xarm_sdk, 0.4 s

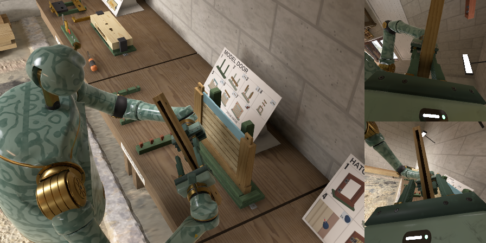R 424 -60 331, -1 98 17, 87 -7 49, 54. L 449 -24 292, -12 -99 6, 87 -7 49, 28. Base. Camera 187 -1024 1323, 17 74 -65, 98 -22 0
right.set_servo_cartesian([424.2, -60.3, 330.6, 70.4, -59.0, -162.3])
right.set_gripper_position(417)
left.set_servo_cartesian([449.0, -24.4, 292.3, 83.3, 60.3, -12.4])
left.set_gripper_position(216)
base.move(0.0, 0.0, 0.0)

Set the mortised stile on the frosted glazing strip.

right.set_servo_cartesian([423.0, -147.1, 313.0, 73.0, -61.0, -164.6])
left.set_servo_cartesian([453.2, 22.9, 292.9, 93.3, 48.3, -3.2])
left.set_gripper_position(0)
